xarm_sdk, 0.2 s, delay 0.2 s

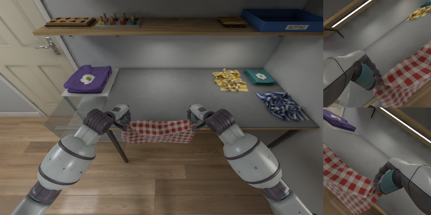R 602 -179 879, 19 5 -98, 96 20 20, 0, tips 22 59 151, 31 74 154, 6 50 149. L 603 203 879, 18 -4 -98, -97 15 -19, 0, tips 19 -47 153, 30 -64 155, 6 -62 152. Base. Head 0 49. Camera 162 0 1494, 66 0 -75, 0 -100 0
right.set_servo_cartesian([602.5, -179.0, 879.5, 168.5, -0.3, 101.7])
right.set_gripper_position(0)
right.move_thumb(21.7, 59.3, 150.8)
right.move_index(30.9, 73.9, 153.6)
right.move_middle(6.4, 49.9, 148.9)
left.set_servo_cartesian([602.8, 203.1, 878.6, -169.3, -0.5, -98.8])
left.set_gripper_position(0)
left.move_thumb(19.4, -47.4, 152.9)
left.move_index(30.0, -64.2, 155.4)
left.move_middle(5.7, -62.0, 151.8)
base.move(0.0, 0.0, 0.0)
head.move(0.0, 48.8)

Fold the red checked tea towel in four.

right.set_servo_cartesian([651.9, -179.8, 867.6, 168.3, -0.4, 101.6])
right.move_thumb(27.0, 89.0, 134.9)
right.move_index(29.4, 53.1, 145.5)
right.move_middle(6.7, 48.3, 147.7)
left.set_servo_cartesian([651.5, 202.3, 866.2, -169.0, -0.6, -98.8])
left.move_thumb(26.7, -84.6, 135.8)
left.move_index(28.2, -35.1, 141.3)
left.move_middle(6.8, -56.5, 148.5)
base.move(0.1, -0.1, 0.0)
head.move(-0.2, 48.8)
